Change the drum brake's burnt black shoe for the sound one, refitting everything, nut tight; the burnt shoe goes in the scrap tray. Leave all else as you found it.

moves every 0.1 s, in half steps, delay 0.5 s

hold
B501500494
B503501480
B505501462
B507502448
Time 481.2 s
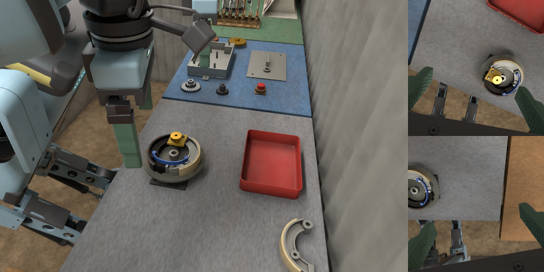C541 R479566326500600499504499400110e418527281 L500573402500600500502500400110e473537472

B508502441
B508502444
B506501455
B504501471
hold
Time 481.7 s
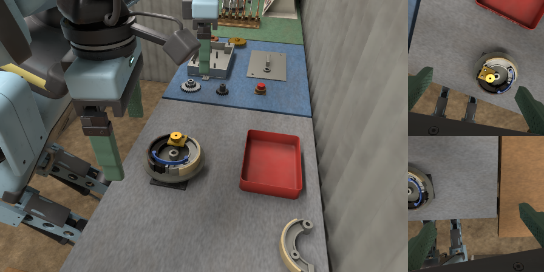C541 R474566319500600499496499400110e412527279 L501573393500600500495500400110e477537467

hold
hold
hold
hold
hold
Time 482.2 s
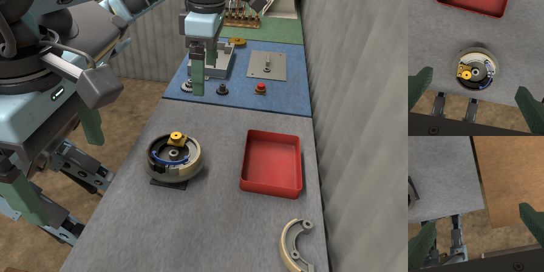C541 R462567306500600499480499402110e392527277 L501573375500600500478500402110e491537450

R498500499
R498500496501502498500
R496500491501504498500
R492500486501506498500
R490500482504508498500e480508494
R487500480504508498500e475510494
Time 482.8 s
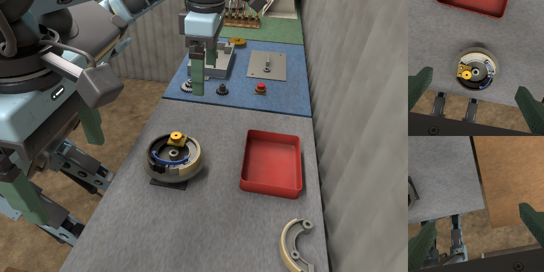C541 R462566307500600499480499402110e393527277 L501573375500600500479500402110e491537450

R484500476504510498500e475514491
R484502473505512496500e471520489
R483506470506512494500e470524488
R480508471508512495500e469528485
R480510471509514496500e469532485
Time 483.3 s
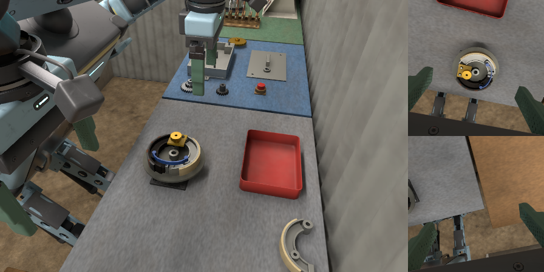C541 R461566303502600501475502403110e390529275 L501573375500600500479500402110e491537450

R480512471509514496500e470536484
R480516471509514496500e471542482
R482518472512512496500e473544483
R483522475514512497500e476548482
R487524480514510497500e481550481
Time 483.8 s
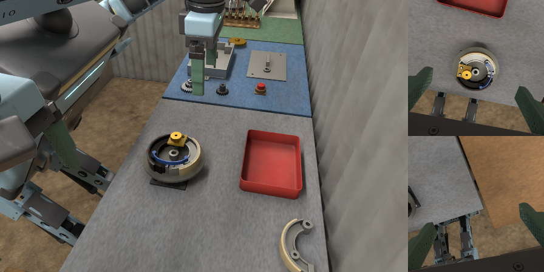C541 R456567296506600507465509407110e382535272 L501573375500600500479500402110e491537450

R490528486514508497500e486554481
R493530489514506497500
R499530494514504500500
R503532502514502500500e506554483
R507532507513500499500e516558482
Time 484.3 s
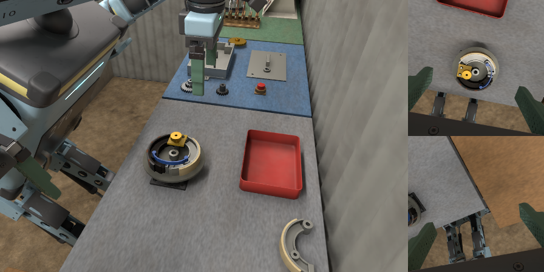C541 R451572288511598517454521414110e374547267 L501573375500600500479500402110e491537450

R511530512513498499500e522556483
R515528517512496500500e528550485
R521526523509494501500e537546486
R523522527506492502500e545538486
R525518532505490503500e549536490
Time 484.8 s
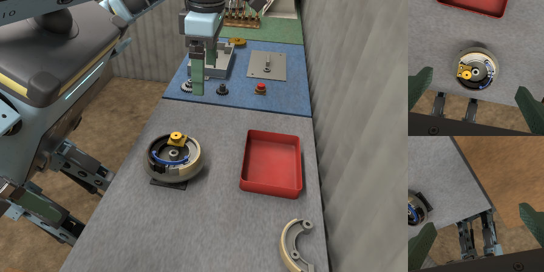C541 R450581287515594530451533420110e373562262 L501573375500600500479500402110e491537450

R527514536503488502500e552528493
R527512536501488503500e553518495 Le500496500
R528508539497488501500e554510496 Le498498499
R527504540494488501500e558502499 Le497500501
R525502539493486503500e557496500
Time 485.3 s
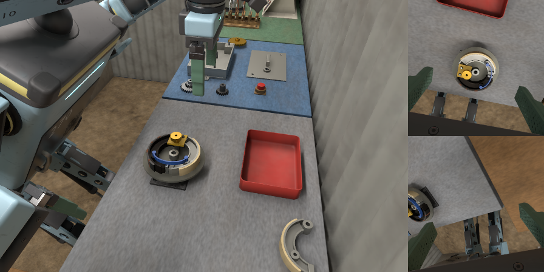C541 R455588292513591539455540421110e381575258 L501573375500600500479500402110e491537450

R523498538492486502500e554488504 Le503504499
R520498539487488501500e551482506 Le503506499
R518496535486490500500e550478508 Le501504498
R516494531486490500500e544474509 Le499500502
R513494527486490500500e539472510
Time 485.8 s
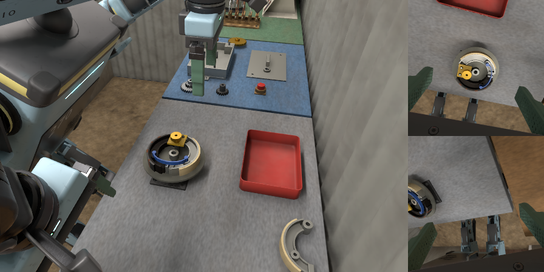C541 R462590302506592539463538415110e396579257 L501573375500600500479500402110e490537450

R512492526483492501500e537466512
R509492523483494501500e535468512
R509492520484496499500e526468512
R506492516484496499500e523468512
R506492513486496500500e520468513
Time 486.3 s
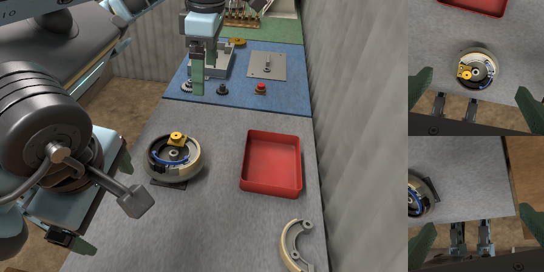C541 R467589312501596528473527408110e410574259 L501573375500600500479500402110e491537450

R505494510487496499500e516470512
R504494509487498499500e512474510
R503494507488500500500e512476510
R502494504491500499500
R502496504493498500500e503480507
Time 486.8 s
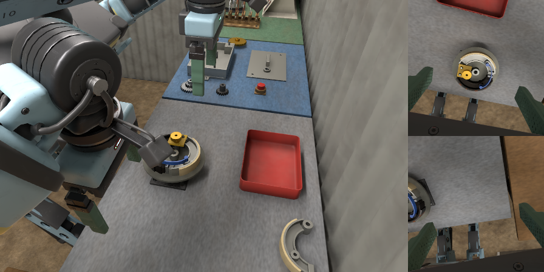C541 R470587317499599513478513403110e419565262 L501573375500600500479500402110e491537450

R501498503494498498500
R501498503496500500500
hold
hold
hold
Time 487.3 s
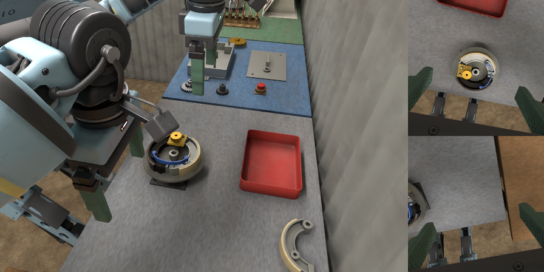C541 R471586319500600503479502402110e423559265 L501573375500600500479500402110e491537450

R501492498500506500500
R499488497500518500500
R499502494501540498500
R498524492501562498500
R498538489500576500500
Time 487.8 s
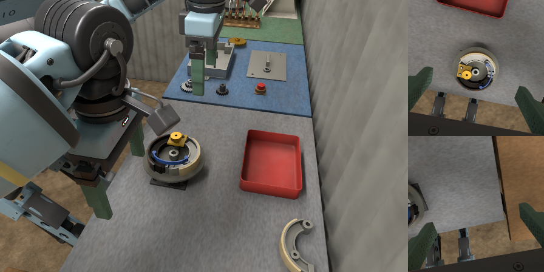C541 R471586320500600500479500402110e423556266 L501573375500600500479500402110e491537450

R499544487500584500500e480510490
R499548487501588498500e478510491
R499546487501588498500
R498542489500580500500
R499536490500570500500
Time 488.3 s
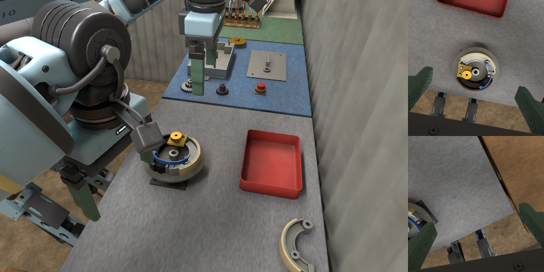C541 R471588318500600500446500416110e422557265 L501573375500600500479500402110e491537450

R500526493501550498500
R500518496501532498500
R498508499500516500500 Le507510497
Le512522496
R500500500 Le513526494
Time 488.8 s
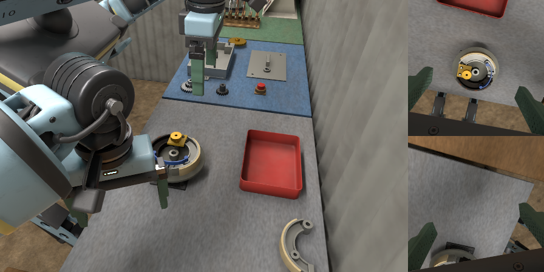C541 R470600315500600500402500478110e417560263 L501573375500600500479500402110e491537450

L498494499500496500500
L494482498500490500500
L492480497500490500500
L496490500
hold
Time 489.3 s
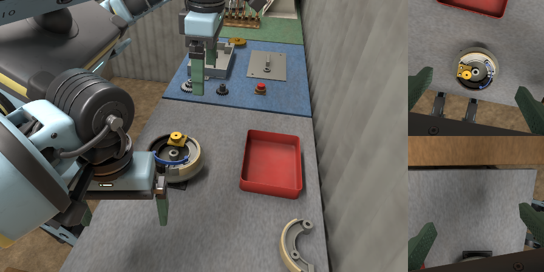C541 R470603314500600501400500499110e416562262 L501573375500600500479500402110e492539450

hold
L500500500
R503500499 L503500499 B499500500
R508500498 L508500498 B497500500
R514500497 L514500497 B493500500
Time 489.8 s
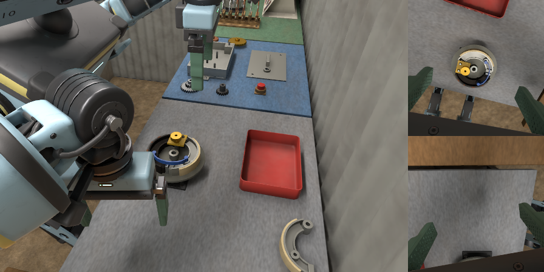C541 R470603314500600501400500499110e416562262 L499570375500600500484500401110e492539448

R518500497 L518500497 B490500500
R521498497 L519500496 B488500500
R524498496e513492506 L523500493 B487500500
R527500495e513492506 L525500494 B487500500
R524500496e513494506 L524500496 B488500500
R518500497 L521500497 B490500500
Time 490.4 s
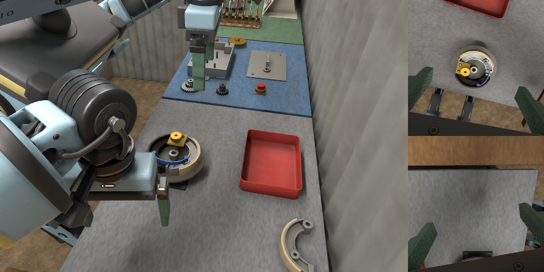C541 R470603314500600501400500499110e415562262 L500570375499600500484500401110e490540448

R512500496 L514500497 B493500500
R507502497
hold
R503500499
hold
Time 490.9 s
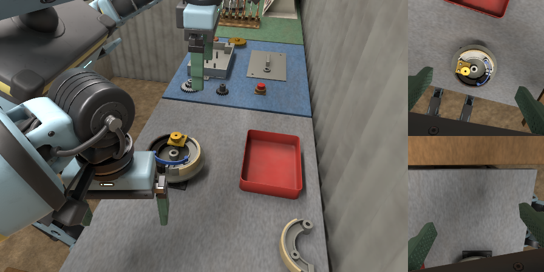C541 R470603315500600501400500499110e413561265 L499570375500600500484500401110e483541446

hold
R497500501 L486496496500464500500
L472496492500426500496
L461496490501408498500
L458498488500404500497
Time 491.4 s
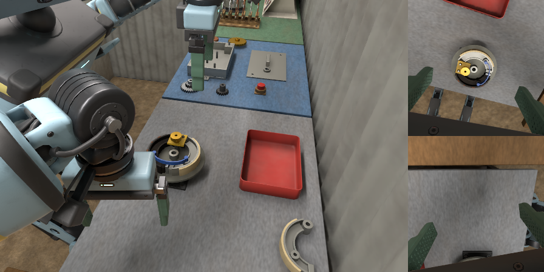C541 R470603314500600501400500499110e412561266 L500570375500600500484500401110e482541446

L459500486500404500500e496498495
L463502488500406500500e511526486
L467504489500406500500e517538485
L469508490498406499500e513528487
L473536490498428499500e508512503
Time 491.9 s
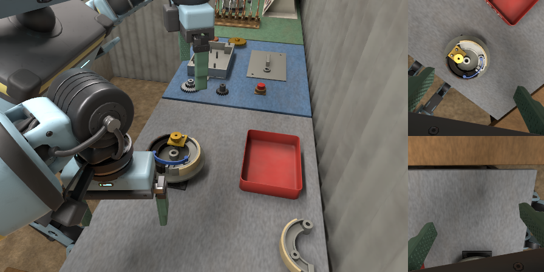C541 R470603314500600501400500499110e412561266 L493569373500600500537500407104e480538446

L478574493500458500497e510512514
L488604497500480500497e521532516
L496618500e527550513
L502618501e527558513
L500610500e522554507
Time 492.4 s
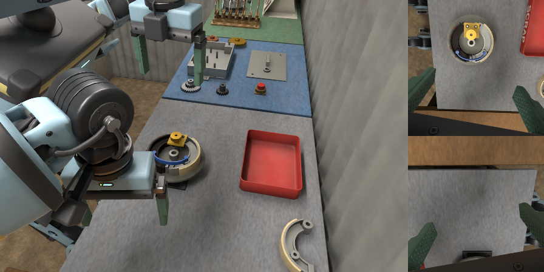C541 R470603314500600501400500499110e412561266 L484571370501600500594499467104e482543443

L500586500e515542502
L500558500e508526498
L500528500
L500510500
hold
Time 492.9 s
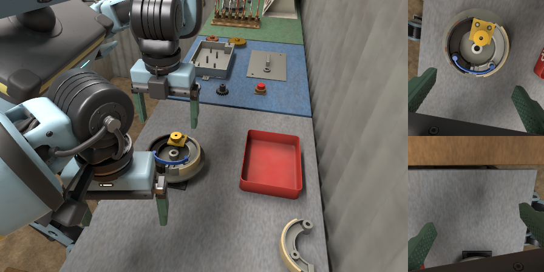C541 R470603314500600501400500499110e412561266 L481600370501600500598499480101e487552446

hold
L497520498501502503500
L494542494501504503500
L494550494
L498544499
L500528500
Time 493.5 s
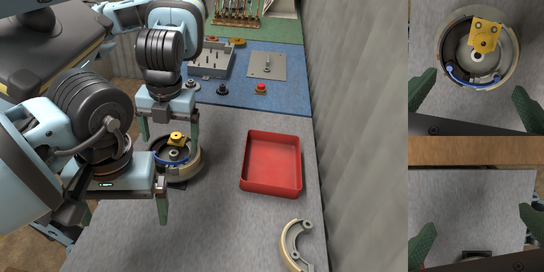C541 R470603314500600501400500499110e412561266 L481611370501600500598499480101e489559447

L500512500
L500504500
hold
hold
L500500500500500500481
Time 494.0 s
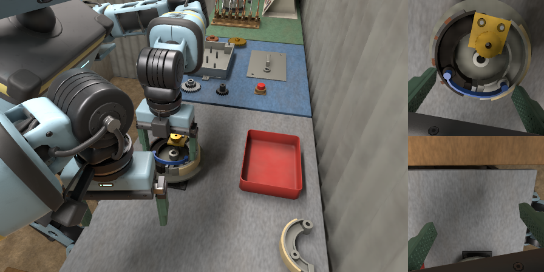C541 R470603314500600501400500499110e412561266 L480620369499600500598501479101e490564446

hold
hold
hold
hold
L500500500500502500494
